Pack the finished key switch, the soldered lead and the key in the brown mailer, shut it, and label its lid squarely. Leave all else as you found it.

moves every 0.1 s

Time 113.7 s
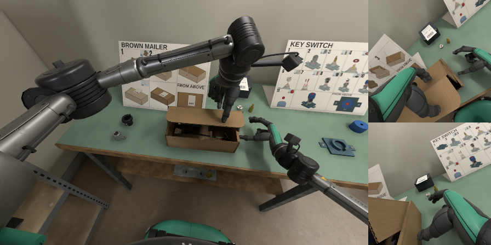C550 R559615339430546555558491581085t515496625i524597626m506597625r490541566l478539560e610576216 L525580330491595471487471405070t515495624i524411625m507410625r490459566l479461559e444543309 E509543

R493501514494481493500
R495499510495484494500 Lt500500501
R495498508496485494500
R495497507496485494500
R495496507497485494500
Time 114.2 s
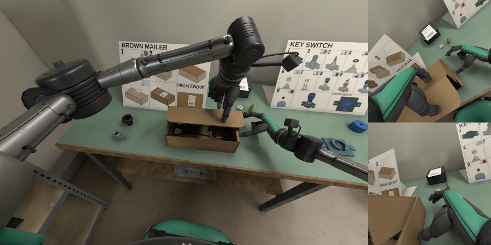C550 R556615343423556530532493594085t515496625i524597626m506597625r490541566l478539560e618559234 L525580330491595471487471405070t515495625i524411625m507410625r490459566l479461559e444543309 E509543

R497495506497486493500
R496495506498485493500 Lt500501500
R496494506498485493500
R495493507498482492500e493473529
R492491509497477490500
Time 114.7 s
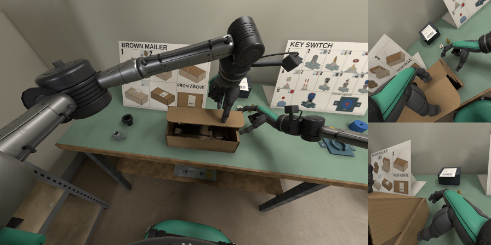C550 R553612345425566507503494600085t515496625i524597626m506597625r490541566l478539560e617543248 L525580330491595471487471405070t515496625i524411625m507410625r490459566l479461559e444543309 E509543

R490490511497472487500
R489489512499469486500
R489493510501470486500e476489534
R489500505501474488500e477499530
R491504502501480491500
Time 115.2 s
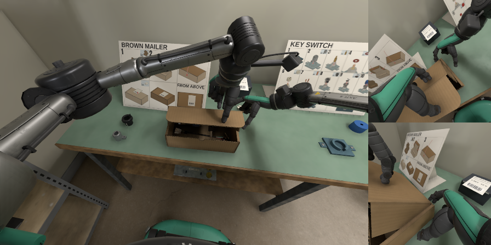C550 R549610348447581473455500589085t515496625i524597626m506597625r490541566l478539560e607535267 L525580330491595471487471405070t515496625i524411625m507410625r490459566l479461559e444543309 E509543

R495503500501489496500
R498501500
Lt500500499
hold
L500502500504500500500
